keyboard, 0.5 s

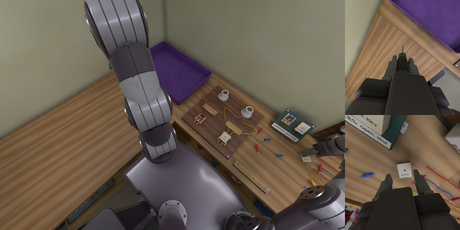R 685 708 165, 0 100 0, 100 0 -3, 60. L -222 482 532, -13 96 26, 92 21 -33, 31. Base. Camera 749, 0 88 48, 100 0 0

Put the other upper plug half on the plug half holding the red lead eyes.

R> d4 f12 s1 e1 L> x10
